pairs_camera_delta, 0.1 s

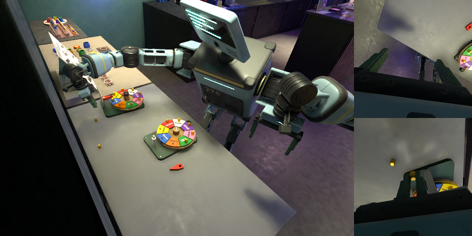R -450 -75 1070, 20 68 70, -34 -62 70, 13. L 308 81 655, -5 76 65, -80 -42 43, 110. Base. Camera 740, 5 -76 -65

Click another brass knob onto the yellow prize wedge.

R: position x=+10 y=-40 z=-38 rotation rx=+0.5 ry=-0.5 rz=-0.2 grip=-7 | L: position x=+0 y=+0 z=+0
